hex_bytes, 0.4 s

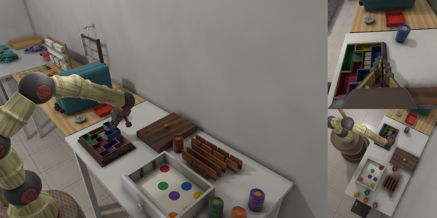R -322 783 1139, -40 79 46, 76 1 65, 2. Base. Camera 880, -3 52 85, 100 6 0

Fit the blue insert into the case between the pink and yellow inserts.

78E7FD87F8017F2828FFE800800800
